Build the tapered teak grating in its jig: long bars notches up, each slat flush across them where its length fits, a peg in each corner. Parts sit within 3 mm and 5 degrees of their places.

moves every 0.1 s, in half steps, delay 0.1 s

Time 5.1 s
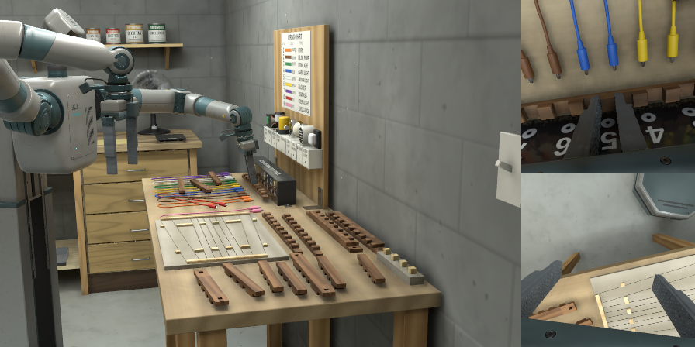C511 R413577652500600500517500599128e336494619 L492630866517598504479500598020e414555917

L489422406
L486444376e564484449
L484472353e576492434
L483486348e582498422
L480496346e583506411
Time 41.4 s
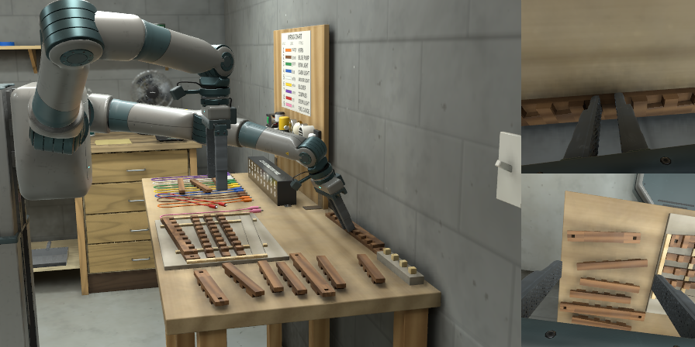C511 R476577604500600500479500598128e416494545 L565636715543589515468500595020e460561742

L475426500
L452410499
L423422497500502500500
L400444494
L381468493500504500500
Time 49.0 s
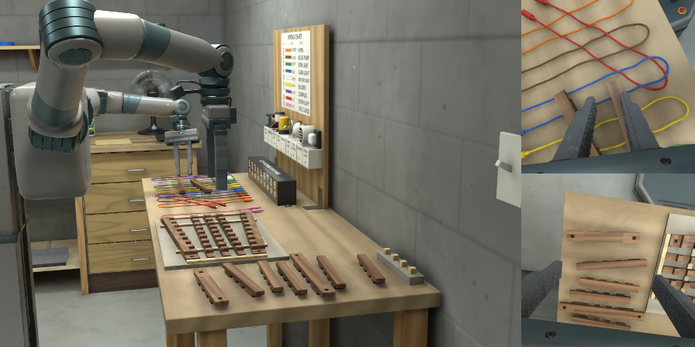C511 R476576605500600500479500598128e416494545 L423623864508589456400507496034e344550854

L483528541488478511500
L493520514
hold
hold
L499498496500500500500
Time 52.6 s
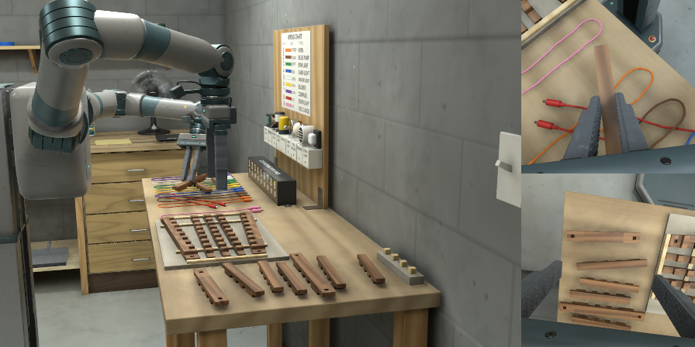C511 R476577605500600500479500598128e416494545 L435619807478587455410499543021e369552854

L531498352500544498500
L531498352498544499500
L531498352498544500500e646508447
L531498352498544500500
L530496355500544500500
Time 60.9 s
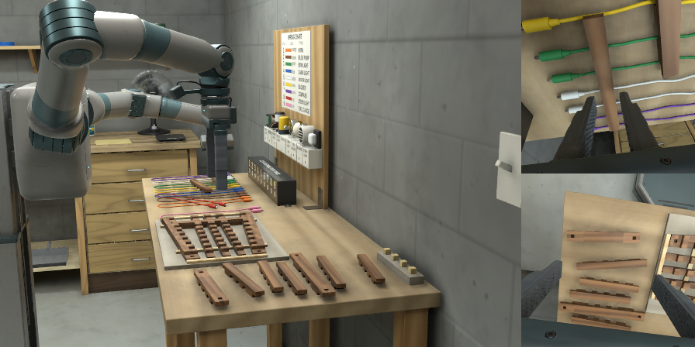C511 R476576605500600500479500598128e416495545 L451628909489587549402500478034e378551852

L500526498
L500524498
L500522498
L498518499
L498512499
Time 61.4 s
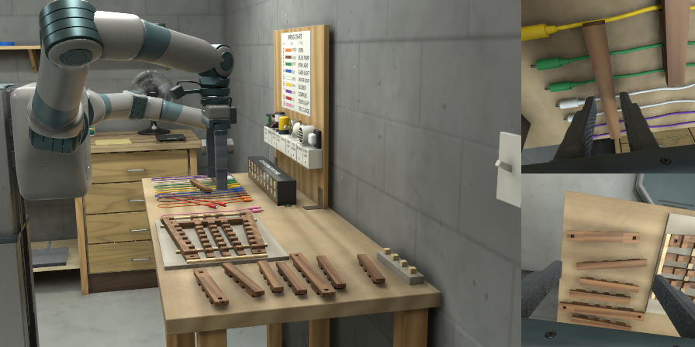C511 R476577605500600500479500598128e416495545 L451634909489587549402500478034e380553852

L498504499500500500466
hold
hold
hold
L498494499
L498476499
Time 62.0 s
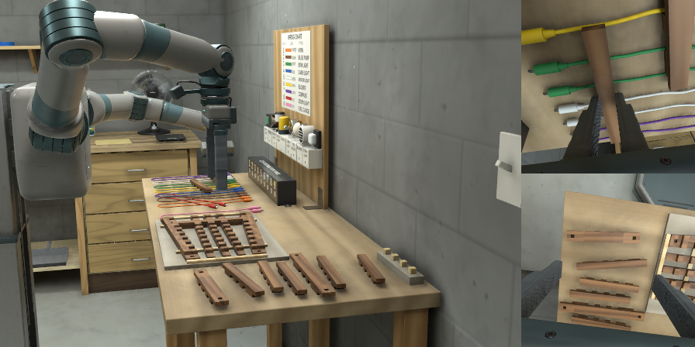C511 R476576605500600500479500598128e416495545 L451635909489587549402500478021e380554851

L499452494
L501428473
L502416442500496500500
L503430403500484500500
L503450371500472500500
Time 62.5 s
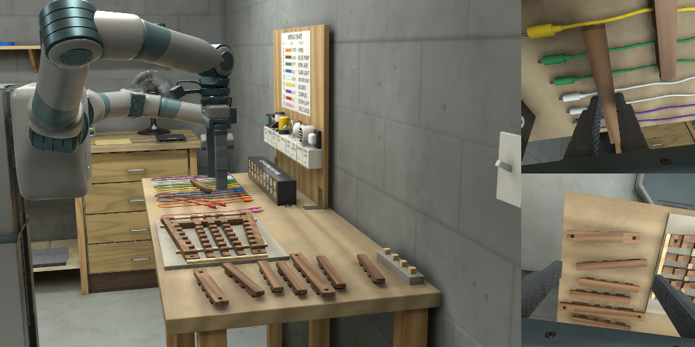C511 R476576605500600500479500598128e416494545 L451624903489587549403500477021e377549852

L504474351500462500500
L504488342500460502500e554494486
L506496340499458502500
L506498340499458502500
L504500340498456500500
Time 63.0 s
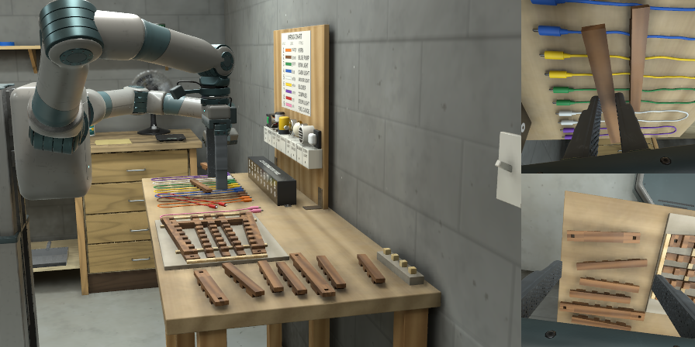C511 R476576605500600500479500598128e416494545 L453619872476587544412501452021e386548850

Re505500503 L503500338498456500500e577488470
L505500338498456500500e585462462
L505498338499456502500e590440457
L505496338500456502500e593442450
L505496336500456500500e588448447
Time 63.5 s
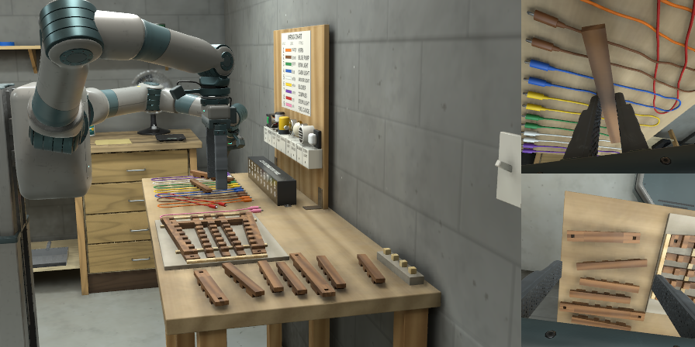C511 R476576605500600500479500598128e416494545 L455619838464587534432500427021e403541843

L505498338500456500500e582462447
L505498338498456500500e581482445
L507498338498456500500e575496446
L507500338498456500500e573504445
L507500338498456500500
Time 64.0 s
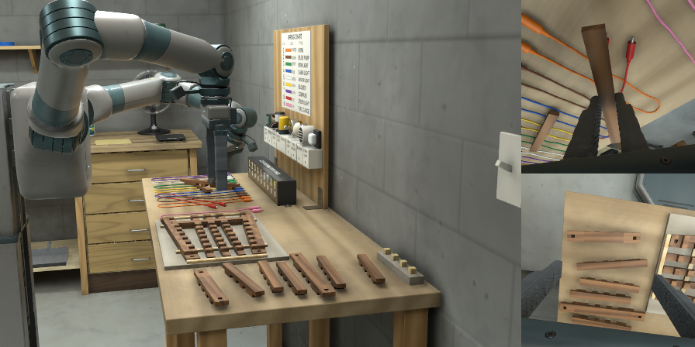C511 R476577605500600500479500598128e416494545 L457619804455587522458501409021e419536832

L507500338498456500500
L508500335498456500500
L509500337498456500500
L509500337498460500500e565506430
L509504339498462500500
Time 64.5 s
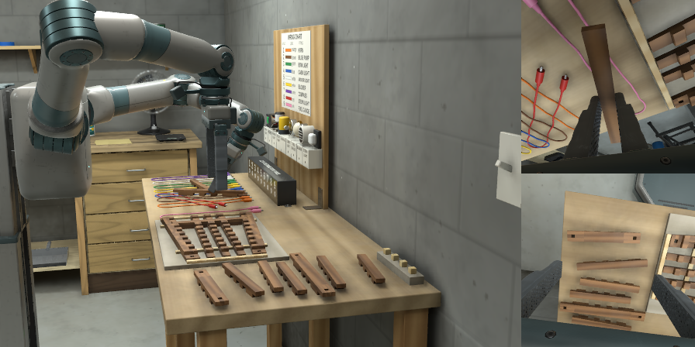C511 R476577604500600500479500598128e416494545 L459619769450587506488501401021e433538819

L508514352500462500500
L507526370500460500500e544534446
L504532408498464499500e524542471
L501532446498470499500
L501522477498480499500
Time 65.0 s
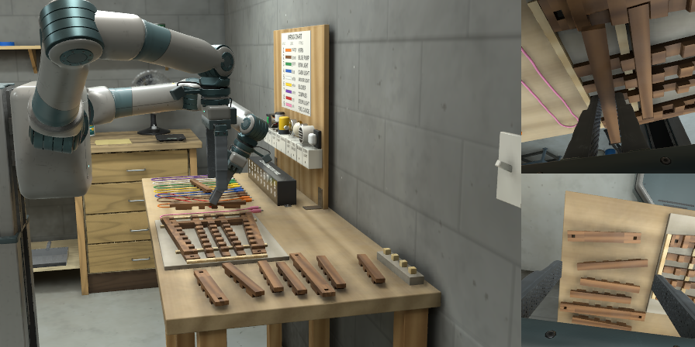C511 R476577604500600500479500598128e416494545 L461623742451587493515501401021e441543810

hold
hold
hold
hold
hold
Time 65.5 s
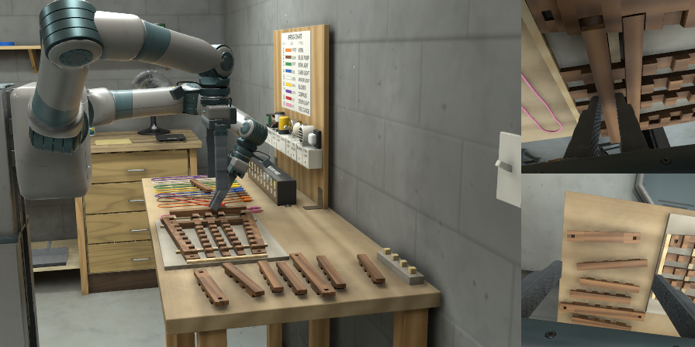C511 R476577604500600500479500598128e416494545 L461626740451587489522500402021e441545810

hold
hold
L495500505
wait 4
L499500502
L499504504
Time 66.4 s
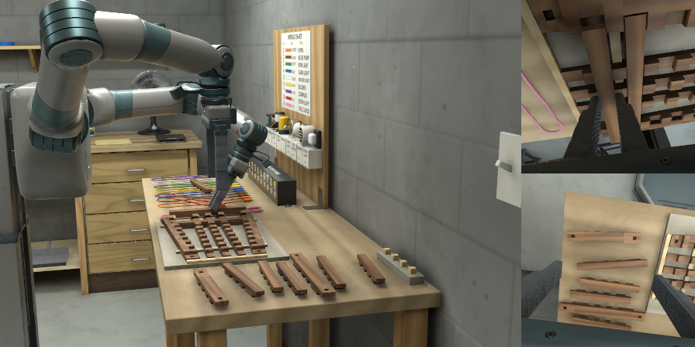C511 R476577604500600500479500598128e416494545 L461626740451587489522500402021e440545810

L499508504
L497510505
L497512503
L496512501
L498512500
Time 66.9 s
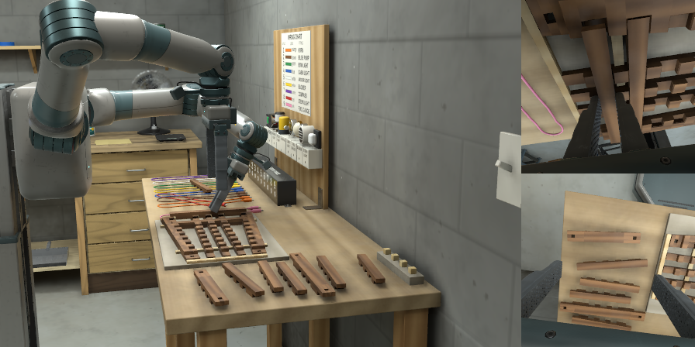C511 R476577604500600500479500598128e416494545 L461628741451587489522500402021e440546810

L498512500
L498512500
L498512500
L499512502
L499512502
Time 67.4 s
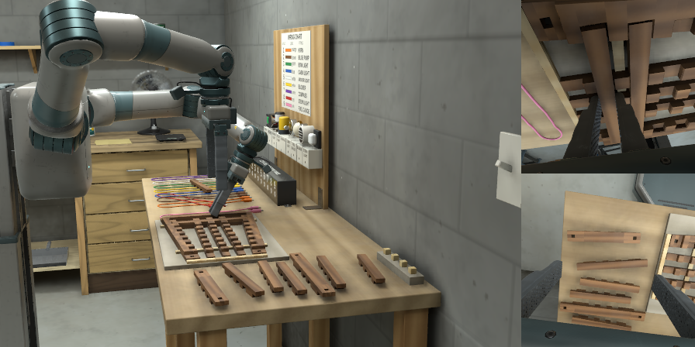C511 R476577604500600500479500598128e416494545 L461631741451587489522500402021e441548810

L499510502
hold
hold
L496500501500500500510
L496498501500500500506
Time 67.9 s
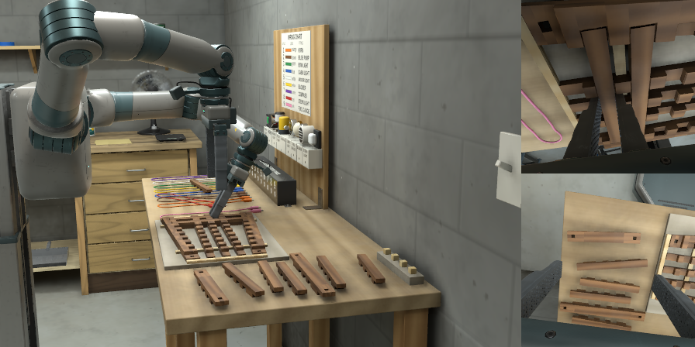C511 R476577604500600500479500598128e416494545 L461632741451587489521500402021e441549810

hold
L498496500
hold
L499492502
L497474505
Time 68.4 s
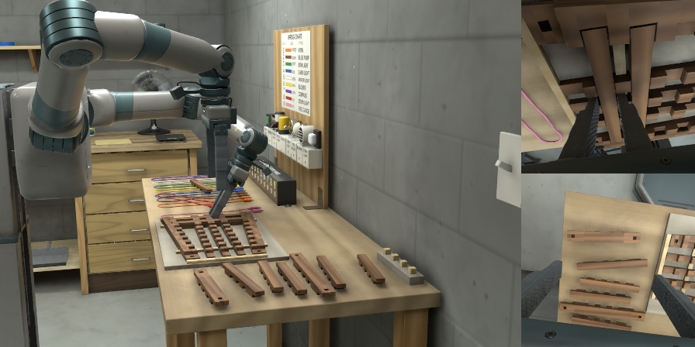C511 R476577604500600500479500598128e416494545 L461632741451587489521500402027e441549810

L496454517500502498507
L488444552496508493500
L482448595495516487500
L477466631489524480500
L476482650487532474500e396482604
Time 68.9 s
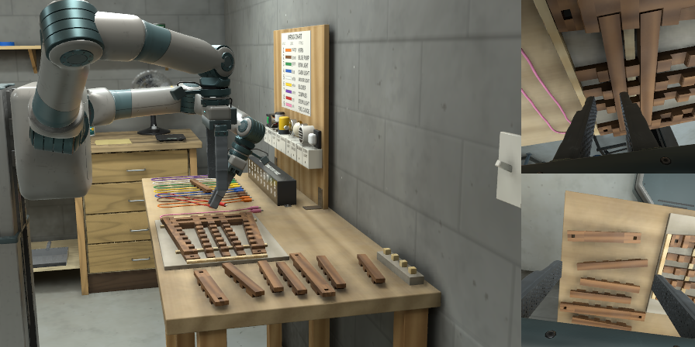C511 R476577604500600500479500598128e416494545 L460623751455589490516497401034e432542821

L474494659485538471500e377490609
L476498659484540469500e367498603
L476502659484542467500e359508595
L477502656483542465500e352510584
L475502657483544465500
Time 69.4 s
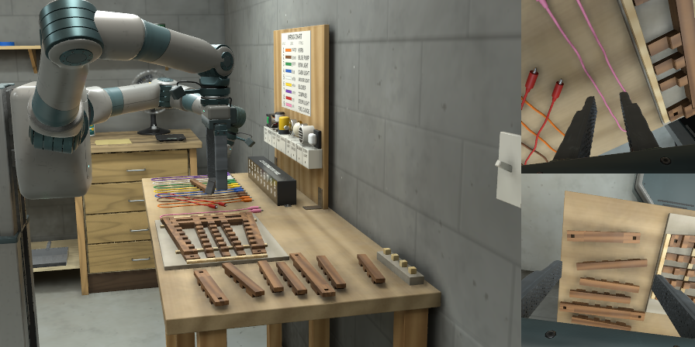C511 R476577605500600500479500598128e416494545 L455622784473596489486485402034e402542843

L475500657483544465500
L477498656483544465500
L475500657483544465500
L477498654483544465500e374512525
L475498655483544465500
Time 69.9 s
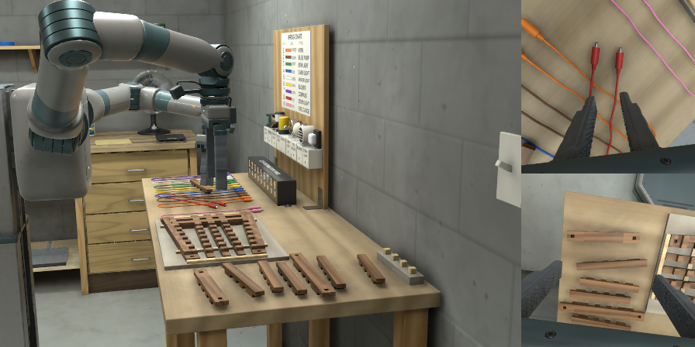C511 R476576605500600500479500598128e416495545 L450622818494598481451480415034e369546854

L476496652483542465500
L474498653485542465500
L474500653485540467500
L476502650486538468500
L476514636486540468500
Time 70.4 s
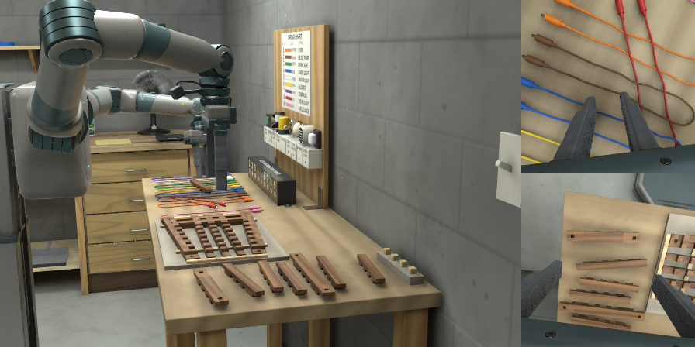C511 R476576605500600500479500598128e416494545 L444623851511594467424487437034e354549855

L481524614485540467500
L487528573489534472500
L495526538492526477500
L499516513497516486500
hold
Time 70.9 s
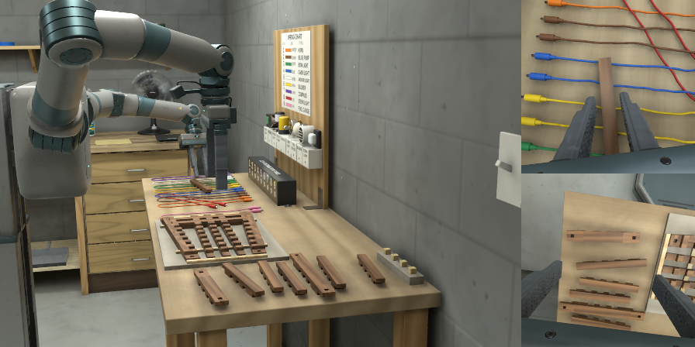C511 R476576605500600500479500598128e417494545 L441628871519587454409499458034e358552855

hold
hold
hold
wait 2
L499496494
L500496492
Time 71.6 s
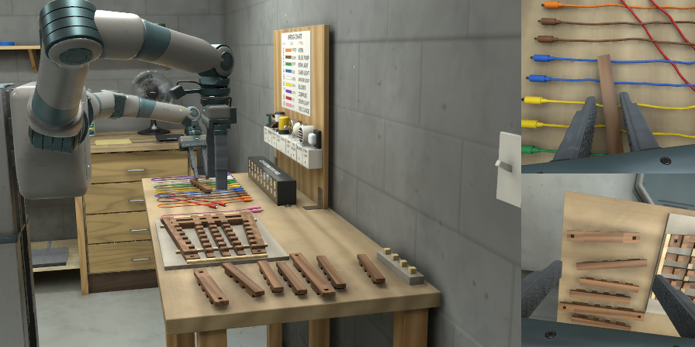C511 R476576605500600500479500598128e417494545 L441628871520587454408500460034e359552855

hold
hold
hold
L496508501
L497520503
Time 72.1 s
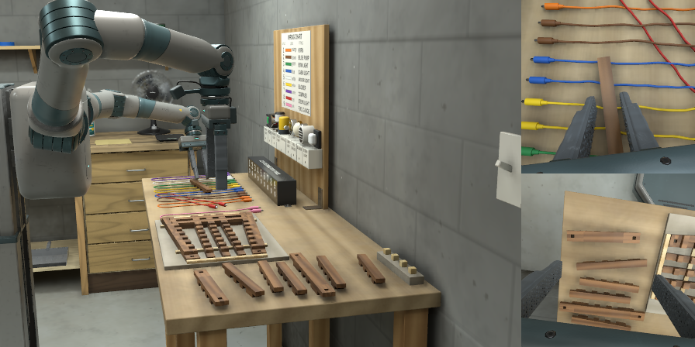C511 R476576605500600500479500598128e417494545 L441628870520587454408500460034e358552855

L496526501
L498526500
L498522499
L498518499
L498512499
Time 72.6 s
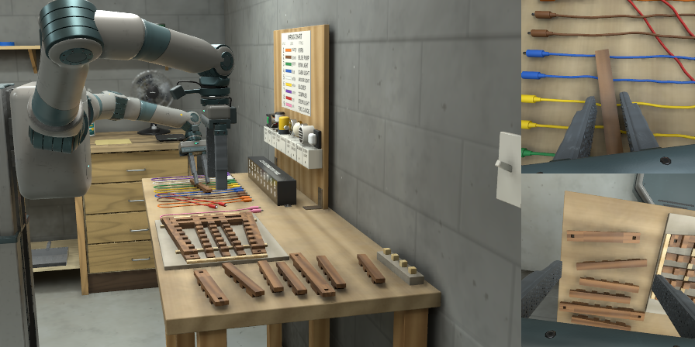C511 R476576605500600500479500598128e417494545 L441634870520586454408500460034e360554855

L498504499500500500466
L498500499
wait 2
L500494498
L500474498e498486500
L500450494
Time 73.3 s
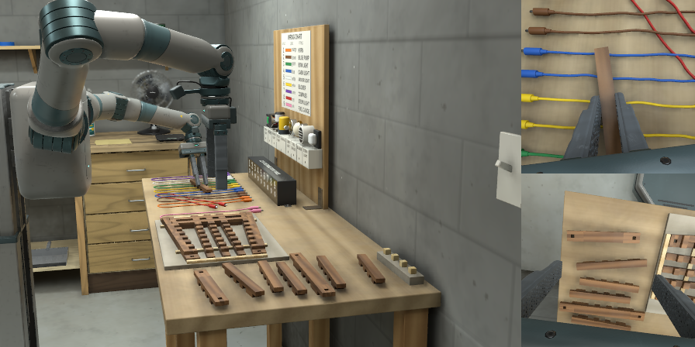C511 R476576605500600500479500598128e416494545 L441635870520586454408500460021e360553855

L500426467500504500500
L504414435500510500500
L508428393500522500500
L509452364500534500500
L511476345500544500500
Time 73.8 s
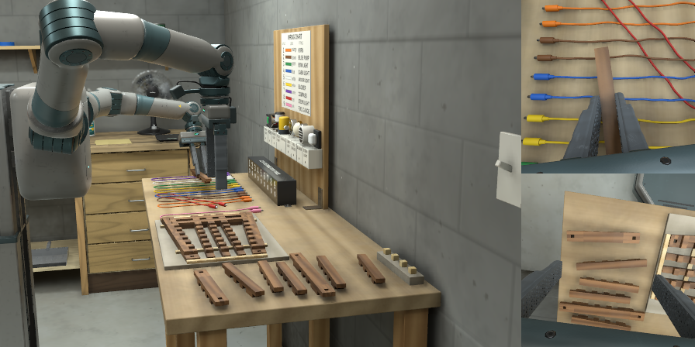C511 R476576605500600500479500598128e416494545 L442621859516587453405500467021e355549855

L511488338498550500500
L511496337498552500500e547496499
L510498335498552500500e561494497
L511498337498552500500
L509498339498552500500
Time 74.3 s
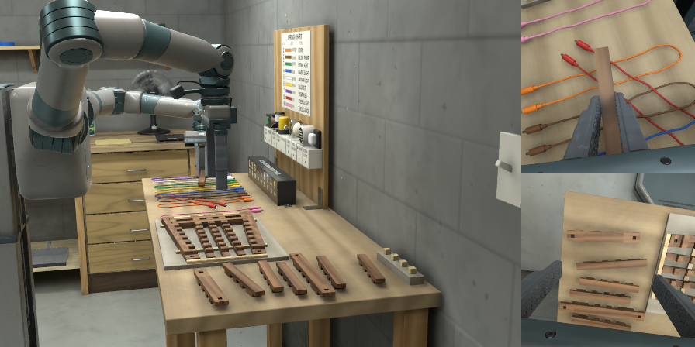C511 R476576605500600500479500598128e417494545 L445619824498587451400500503021e364548854

L509498339498552500500
L510498341498552500500e606498480
L510498341498552500500
L510496343500550500500
L510496343500550498500
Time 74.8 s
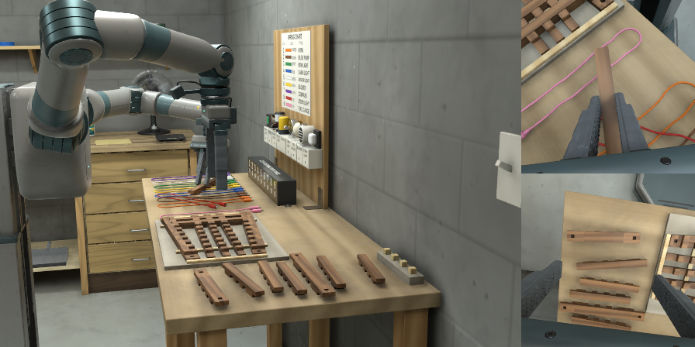C511 R476577605500600500479500598128e416494545 L448619790479587455409499541021e386548850

L510498343500550498500e638500441
L513498344498552499500e645500427
L513498344498552500500e651496411
L513498344498552500500
L513498346500550500500
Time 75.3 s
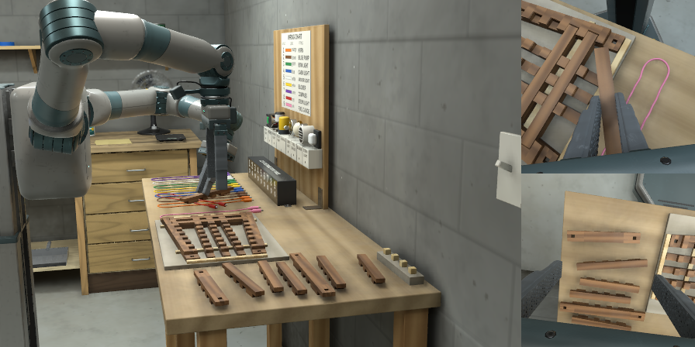C511 R476577605500600500479500598128e416494545 L452619757463587466431500573021e417548834

L513500346500546498500
L512504349500544498500e625506366
L511514361498544499500
L510524382498546500500
L507530420498540500500
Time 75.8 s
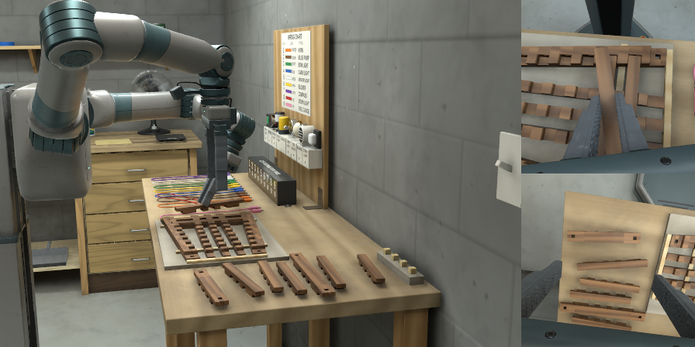C511 R476577604500600500479500598128e416495545 L455621725454587481461499592021e443551806

L502530456500532498500
L499520486500518498500
hold
hold
L499500502
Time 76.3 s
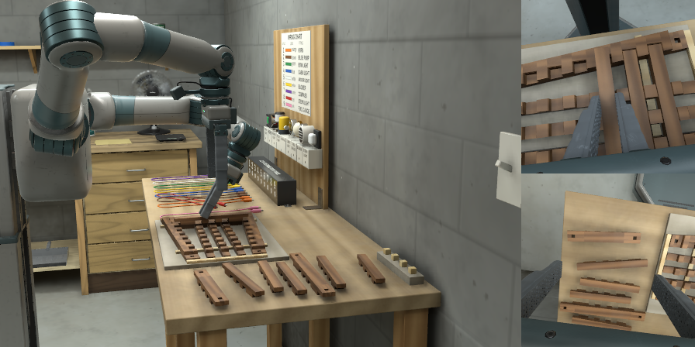C511 R476577605500600500479500598128e416495545 L456626716451587489478500598021e448553798

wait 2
L498498500
hold
L497498503
hold
L497498505
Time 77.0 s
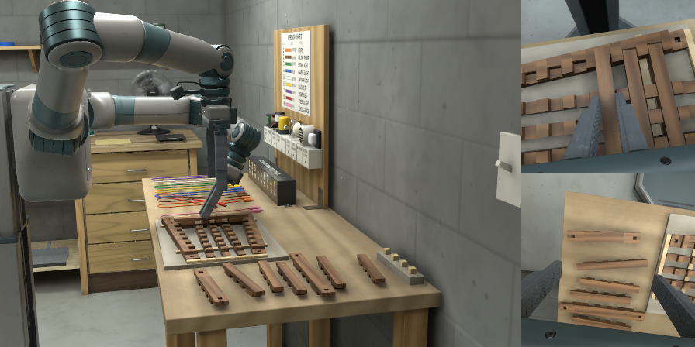C511 R476577604500600500479500598128e416495545 L456626716451587489478500598021e448554798

hold
hold
hold
L498500500
L498504500
L500508500500502500500
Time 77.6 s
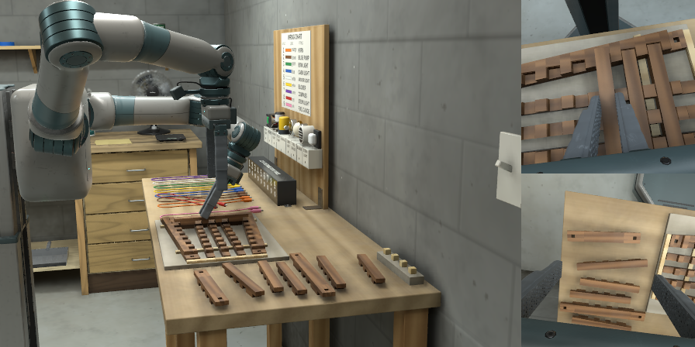C511 R476577604500600500479500598128e416495545 L456626717451587489478500598021e448554798

L500510502
L500510502
L499510502
L496512501
L496512501
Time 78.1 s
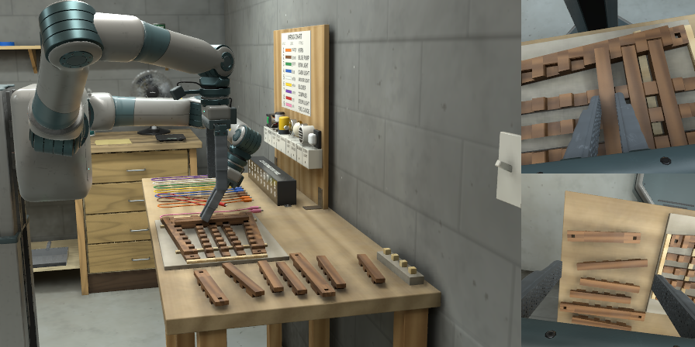C511 R476577604500600500479500598128e416495545 L456629717451587490479500598021e448555797

L496512501
L498512500
L499512502
L499512502
L499510502
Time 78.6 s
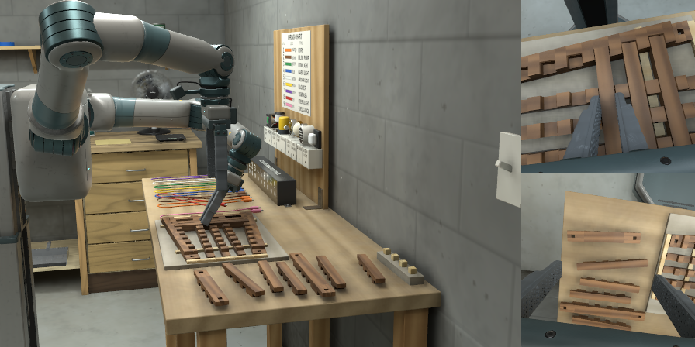C511 R476577604500600500479500598128e416495545 L456632717451586490479500598021e448557797

L498506500
hold
hold
L496500501500500500510
L496498501500500500506
hold
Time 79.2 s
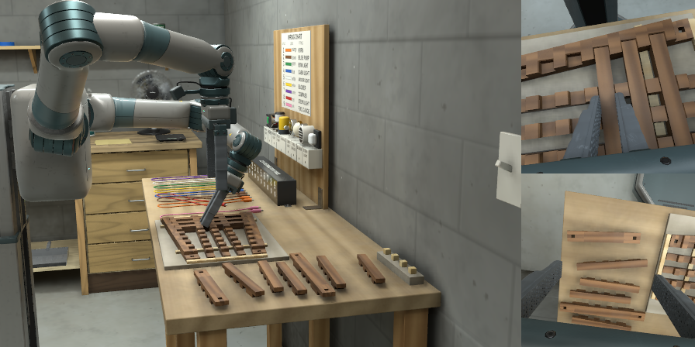C511 R476577604500600500479500598128e416495545 L456632717451586490479500598028e448558797

hold
L499496502
L499494502
L499482502
L498466500
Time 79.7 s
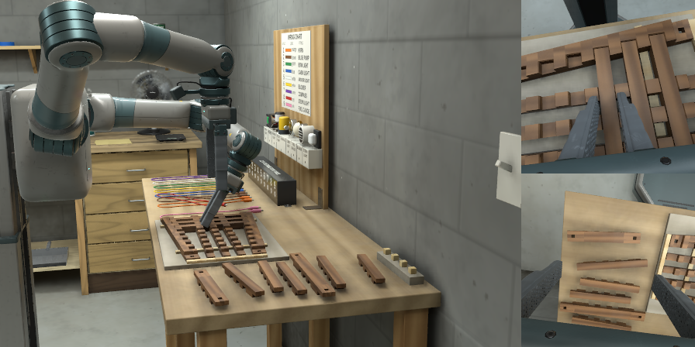C511 R476577604500600500479500598128e416495545 L456632717451586490479500598027e448557797

L498448500
L496438501
L496444501
L496456501
L496474501e501482498
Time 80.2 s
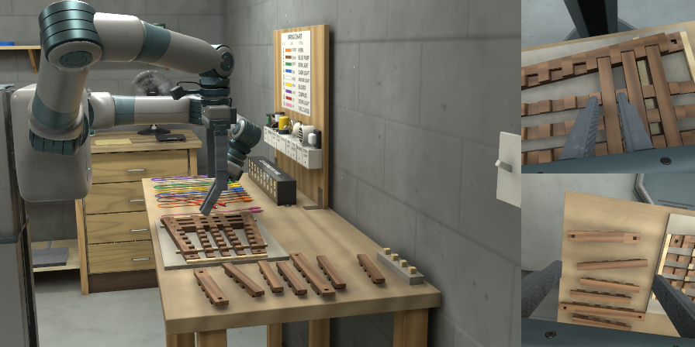C511 R476577604500600500479500598128e416495545 L456621717451587490479500598027e448552798

hold
hold
hold
hold
hold
B500497500
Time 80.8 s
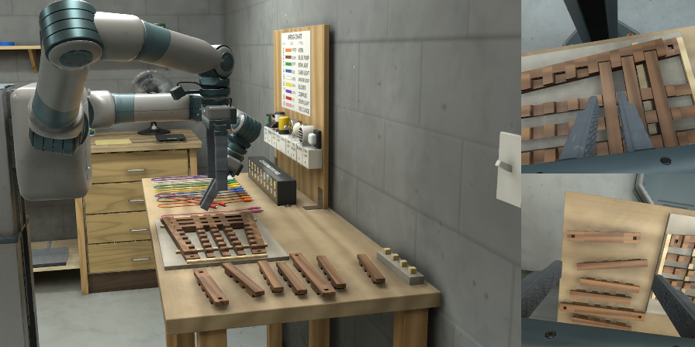C511 R476577604500600500479500598128e416495545 L456619717451586490479500598027e448550798

B500491500
B500484500
B500477500
B500470500
B500464500
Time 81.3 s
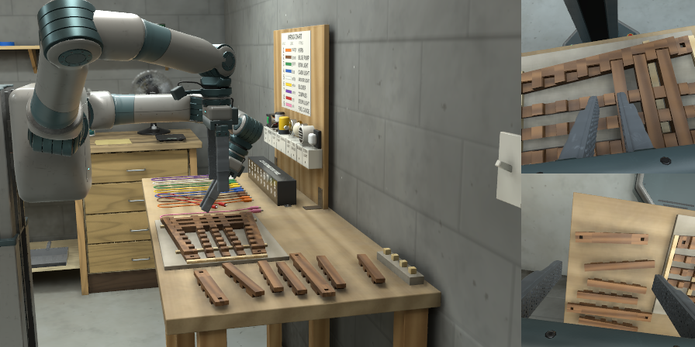C511 R478576595500600500479500598128e418495536 L458619708451586489479500598027e450550788

B500459500
B500454500
B500449500
B500445500
B500441500
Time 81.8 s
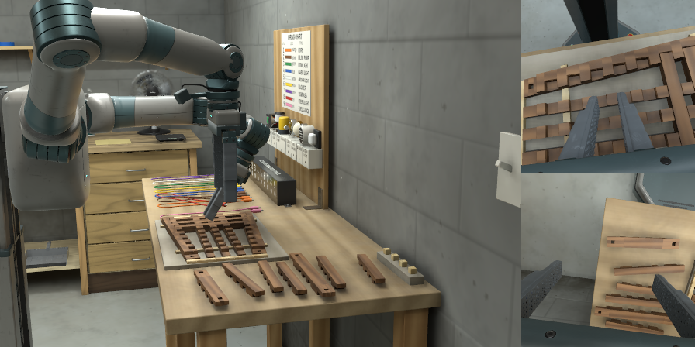C511 R483577570500600500479500598128e423495511 L463619683451586490479500598027e456550763

B500437500
B500434500
B500432500
B500430500
B499430501
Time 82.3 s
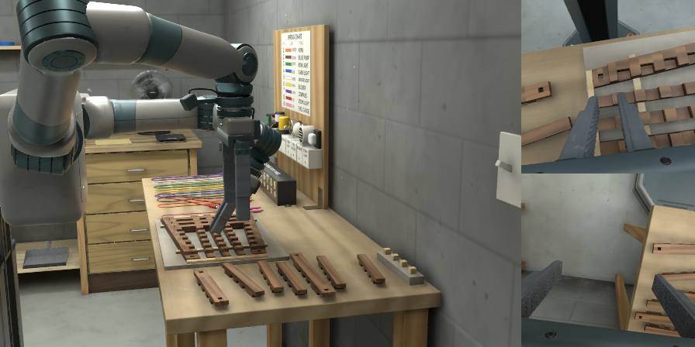C511 R491577535500600500479500598128e431495476 L471619647451586490479500598027e463550728

B499430501
B500430500
B500430500
B500432500
B500435500
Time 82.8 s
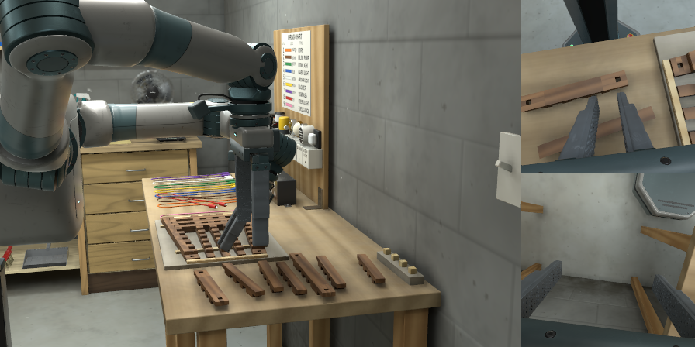C511 R499577498500600500479500598128e439495439 L479619611451586490479500598027e471550692

B500438500
B500441500
B500445500
L499498502 B500450500
B500455500
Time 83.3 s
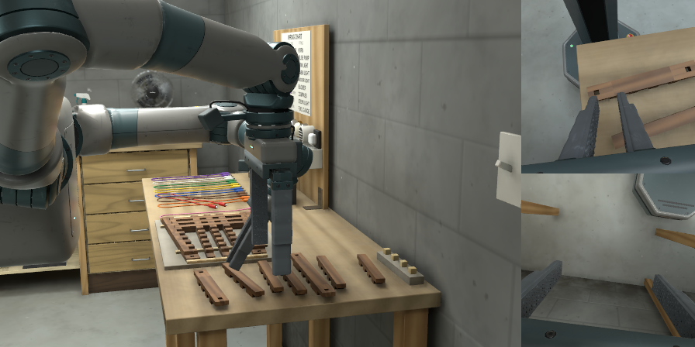C511 R506577468500600500479500598128e446494409 L485619580451586490479500598027e477550662

B500461500
B500466500
B500472500
B500478500
B500485500
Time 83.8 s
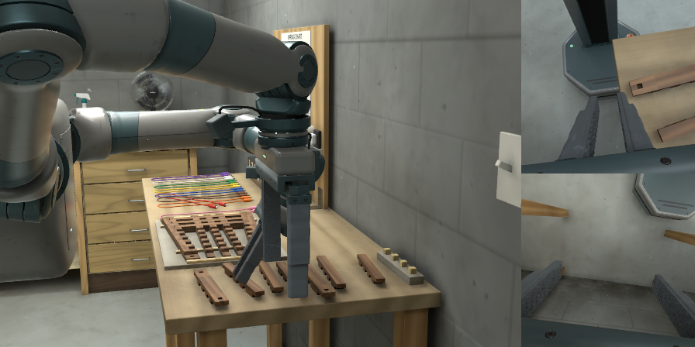C511 R509577451500600500479500598128e449494392 L489619564451586490479499598027e481550645

B500492500
hold
hold
hold
hold
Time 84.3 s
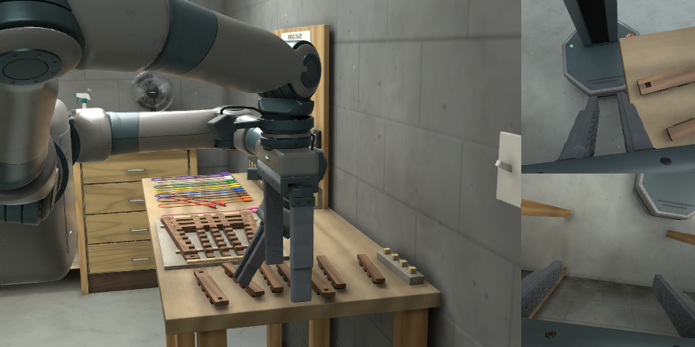C511 R509576450500600500479500598128e450494390 L489619562451586489479500598027e481550643

hold
hold
hold
hold
L492500510500510500515
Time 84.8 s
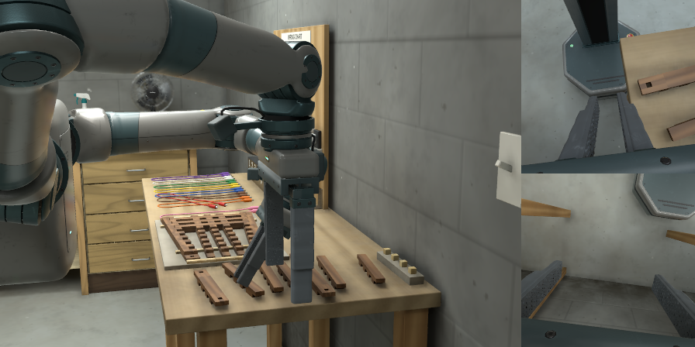C511 R510577449500600500479500598128e450495390 L489619562451586490479500598027e481550643

L488500519500522500500
L481500532500538500500
L476502543500552500500
L472502554500564500500
L472504561500570500500e503494495
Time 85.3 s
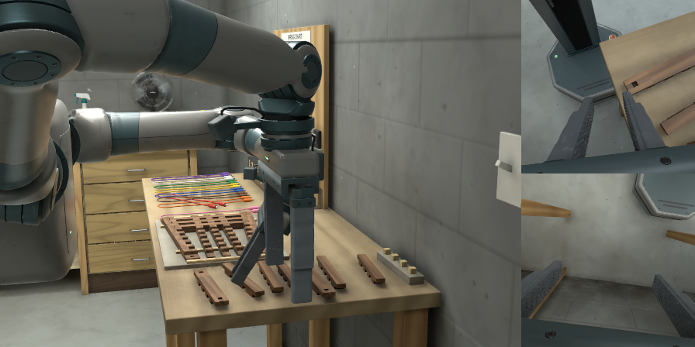C511 R510577449500600500479500598128e450495390 L486620568450586504508500600042e482550642

L470502563500572500500e503484495
L469504565500572498500e500462500
L466504572500574500500e496458507
L464506579500574500500
L463508581500574500500e487468522
